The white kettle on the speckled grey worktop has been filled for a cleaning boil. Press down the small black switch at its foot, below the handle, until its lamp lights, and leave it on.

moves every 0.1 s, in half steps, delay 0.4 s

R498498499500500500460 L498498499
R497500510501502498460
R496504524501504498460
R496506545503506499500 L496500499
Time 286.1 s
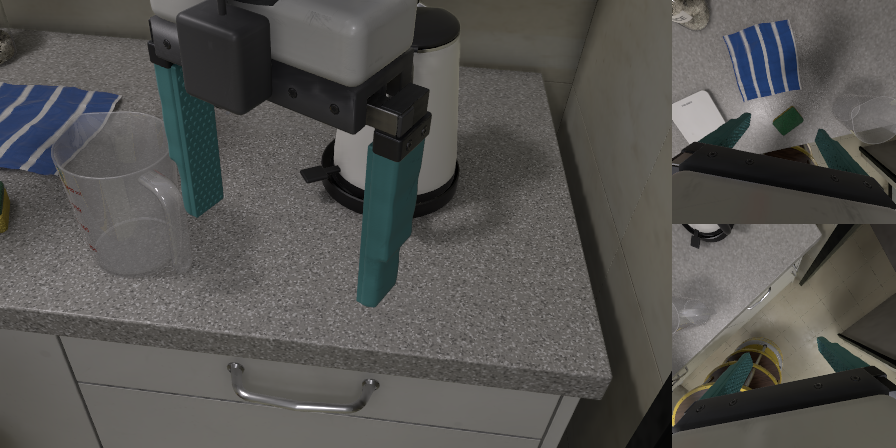C542 R494563317500600500582500443110e415494277 L396575412500600500582500443110e332495352

R496510564503508497460
R495514580504512495460
R492518596504514493460
R494522603506514494464
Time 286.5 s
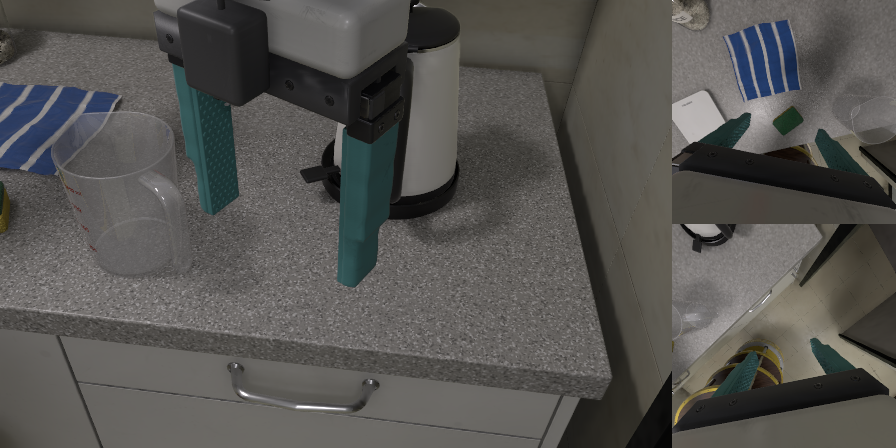C542 R494563320501600500582500442089e416494277 L396575412500600500582500443110e332496352

R496524604506514494500
R496526602504516493500
R496526604506516494500
R496530602506514494500
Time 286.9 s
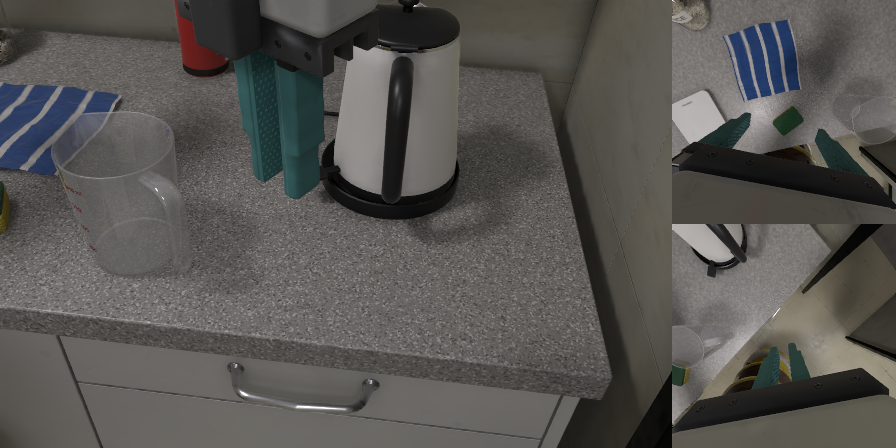C542 R493567337504600502576499435018e419496284 L396575412500600500582500443110e332495352

R497532600507514492500
R497536598507516492500
R500540597506516494500
R502546595506514494500
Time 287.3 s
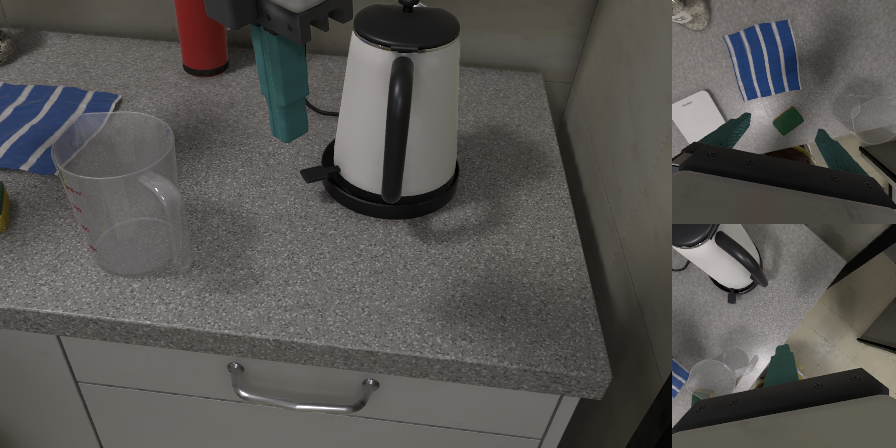C542 R492574364509599506567498426000e423501295 L396575412500600500582500443110e332495352

R502550591504514493500
R504556585504514493500
R505564580506514494500
R508568566506514494500 L499498497
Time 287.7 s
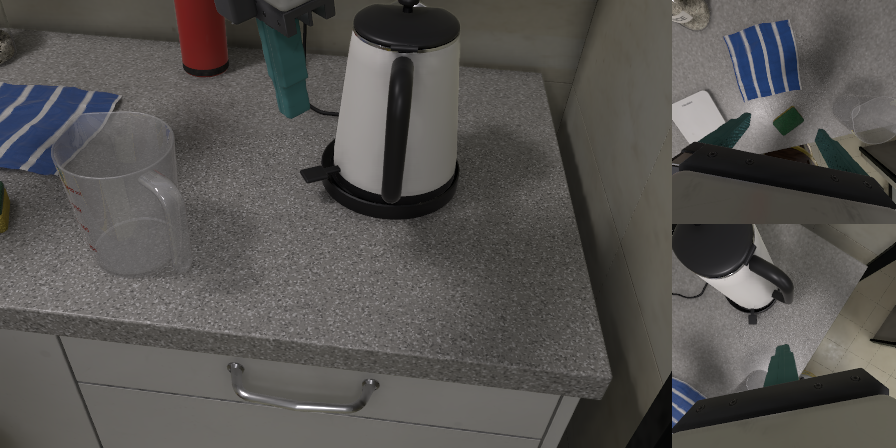C542 R492583386515599508558498418000e426508309 L396575412500600500582500443110e332495352

R509566551506512494500
R510560535504510493500
R510552520504508495500
R507540511503506497500
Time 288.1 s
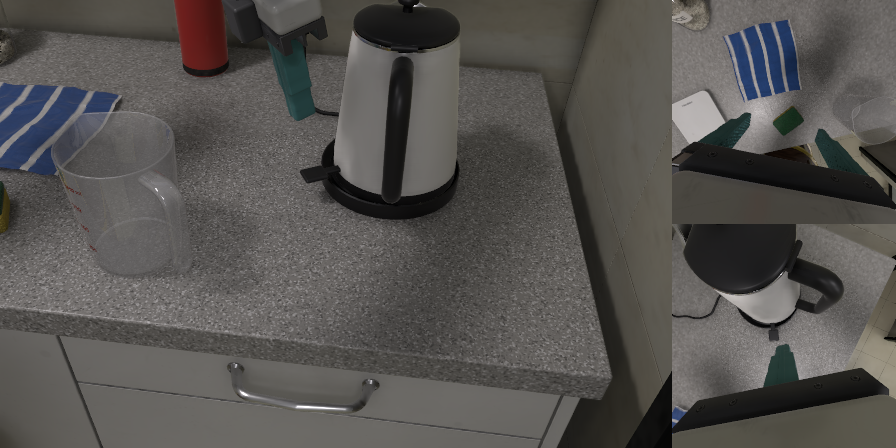C542 R494596405520597510548499412000e428520325 L396575412500600500582500443110e332495352

R503528503503504499500
R500514500503502499500
R501504498
hold
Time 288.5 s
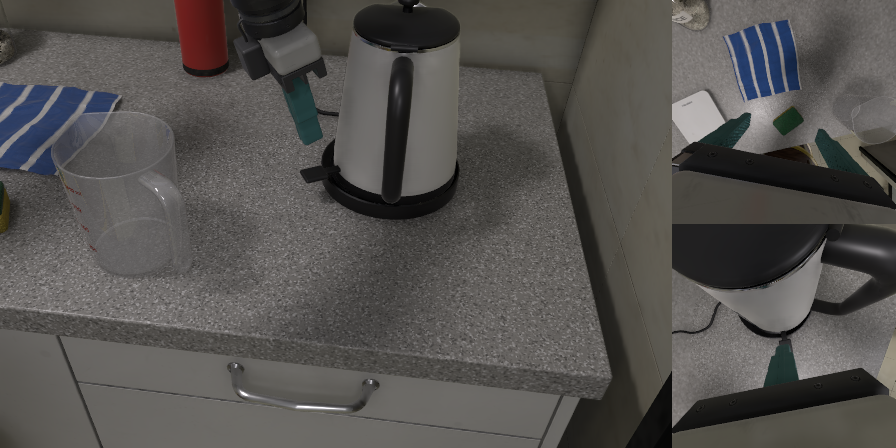C542 R496608412524596510542499409000e429528333 L396575412500600500582500443110e332495352

hold
hold
hold
R497496497
R496496494
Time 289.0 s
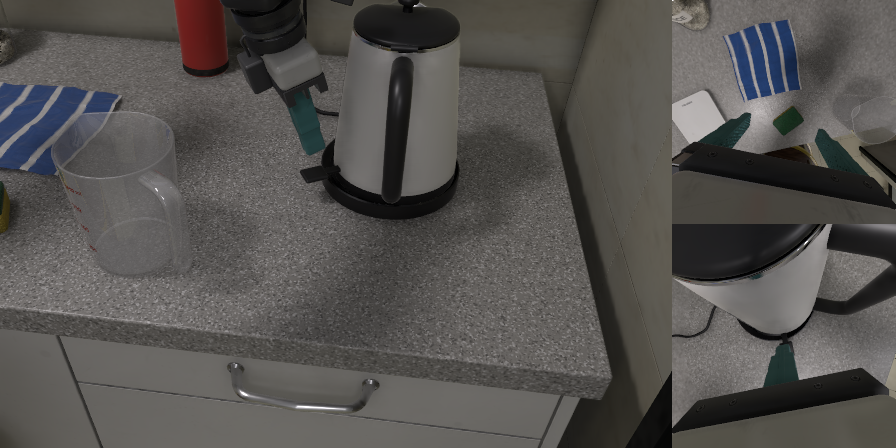C542 R497612413525596511540500408000e430529333 L396575412500600500582500443110e332495352

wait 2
R500500500
R502508501
R506518500
R509526499
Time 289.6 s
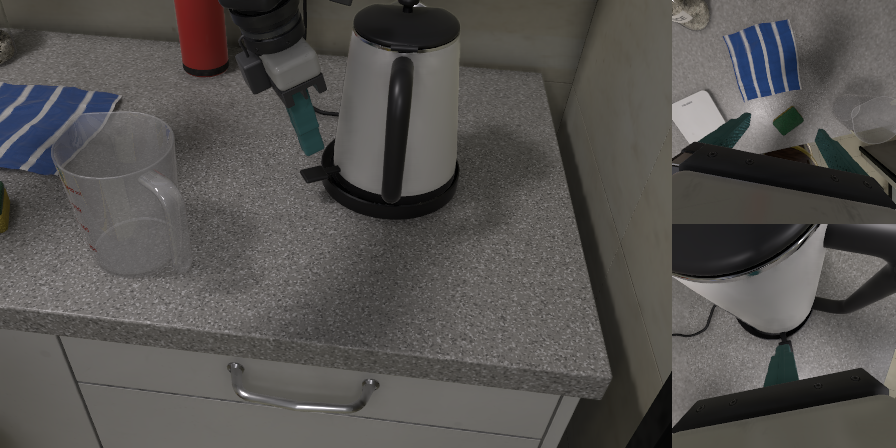C542 R496612412525596511540500408000e429529333 L396575412500600500582500443110e332495352

R508528501
R506526500
R503524499
R501520498
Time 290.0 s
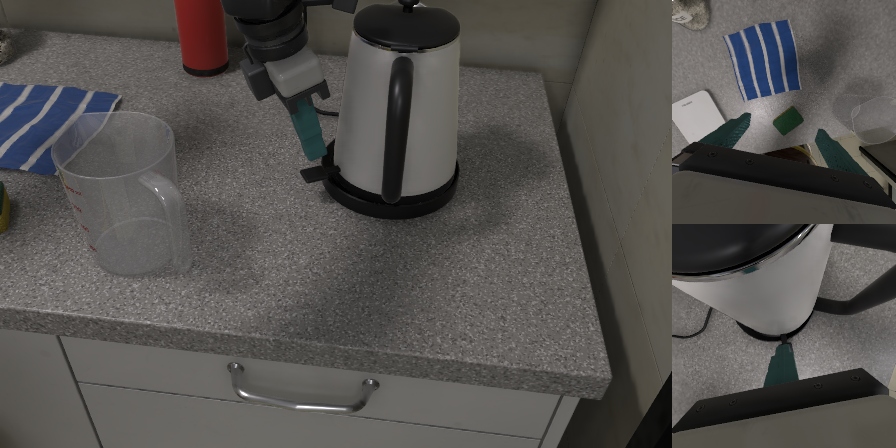C542 R497615412525596511540500408000e430530334 L396575412500600500582500443110e332495352

R500516500
R500516500
R498512499
R500516500
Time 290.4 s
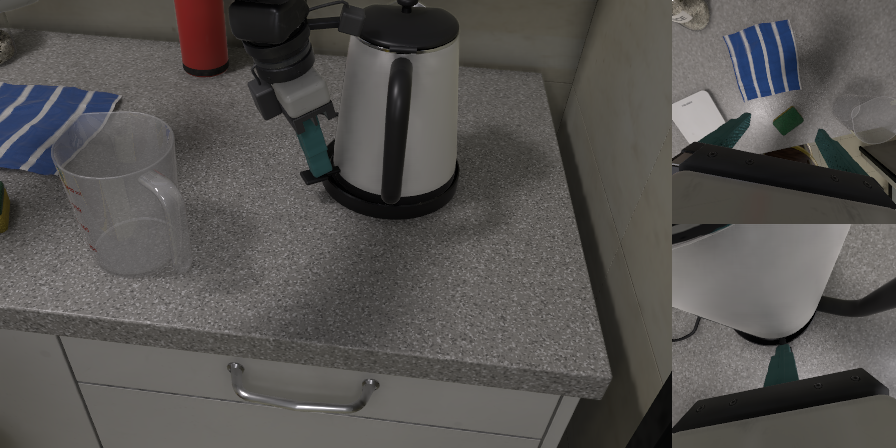C542 R499621413525596511540500408000e432533335 L396575412500600500582500443110e332495352

R500518500
hold
hold
R497502497
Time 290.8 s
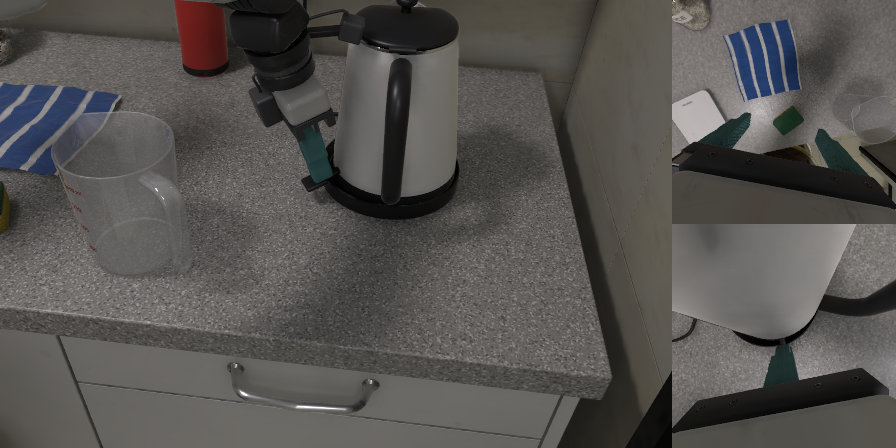C542 R499623413525596511540500408000e432534336 L396575412500600500582500443110e332495352

R495484496500500500540
R487454494500500500540
R478424491501500498540
R471412486500500500540
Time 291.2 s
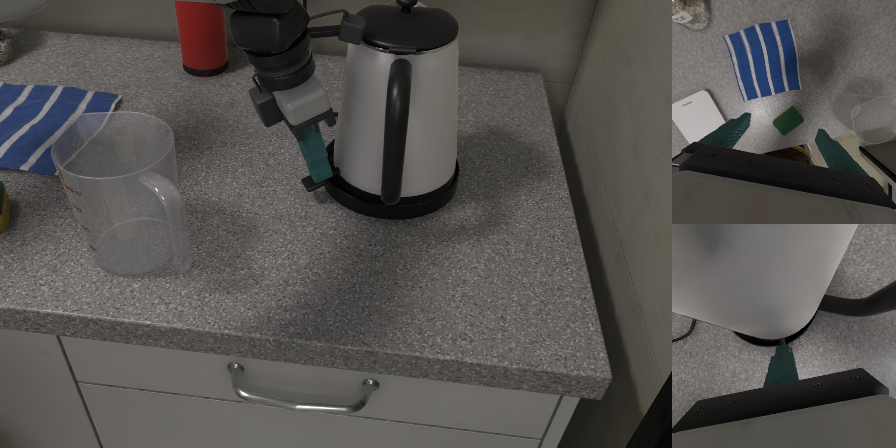C542 R499623413525596511540500408000e432535336 L396575412500600500582500443110e332496352

R467412485500500500540
R465422484500500500540
R467434485500500500540
R475452487500500500524
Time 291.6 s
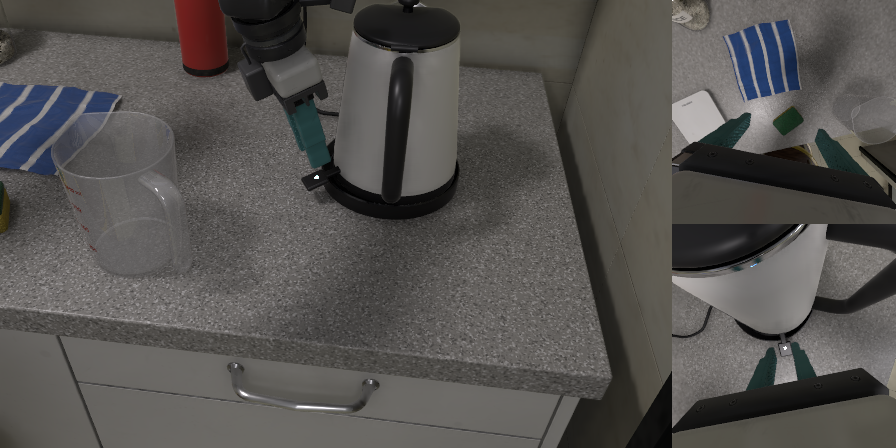C542 R496612411526596511540500408038e429529333 L396575412500600500582500443110e332495352

R482470492
R491486495
R497494497
hold
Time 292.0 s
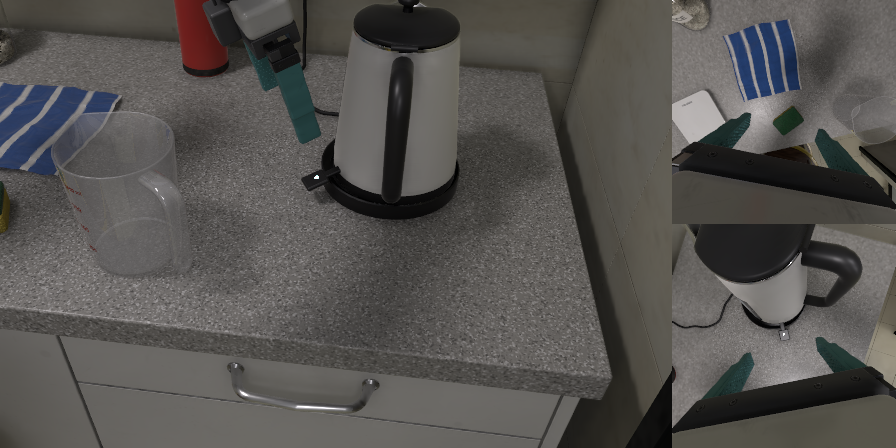C542 R489596409526596512540500408110e424519328 L396575412500600500582500443110e332495352

hold
hold
hold
hold
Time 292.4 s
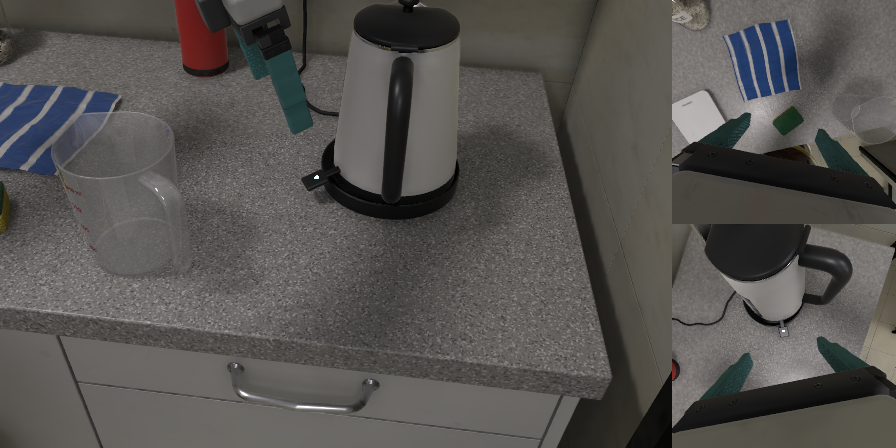C542 R488593408525596511540500408110e422517326 L396575412500600500582500443110e332495352

hold
hold
hold
hold
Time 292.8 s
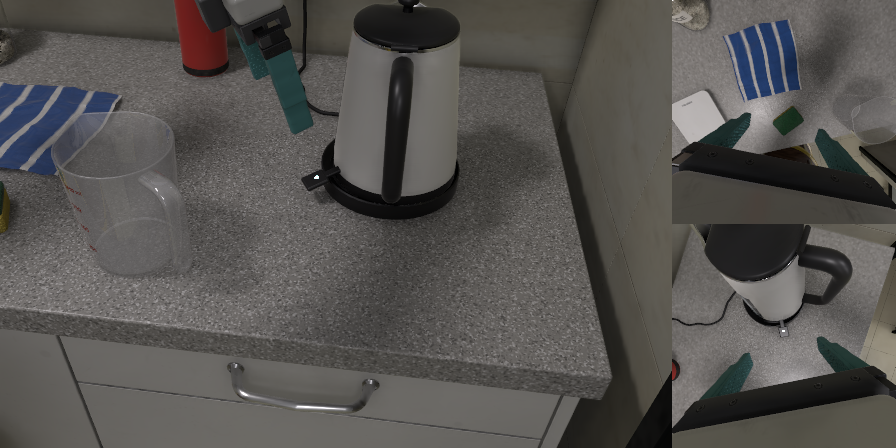C542 R488593408525596511540500408110e422517326 L396575412500600500582500443110e332495352

hold
hold
hold
hold
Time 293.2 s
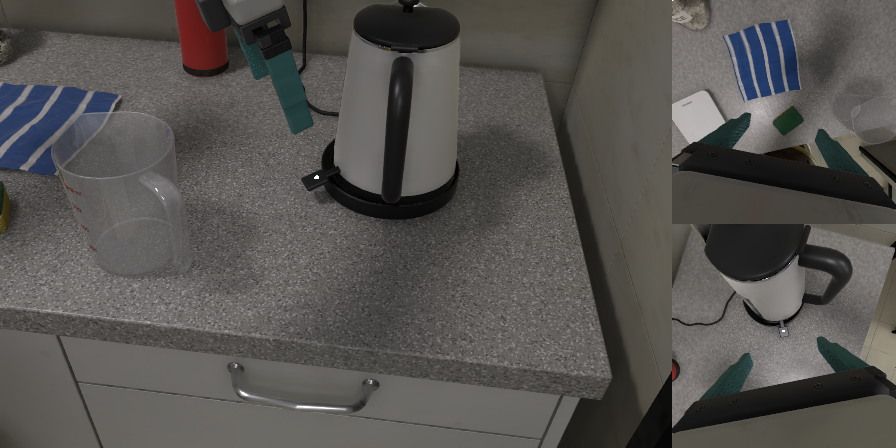C542 R488593408525596511540500408110e422517326 L396575412500600500582500443110e332495352

done
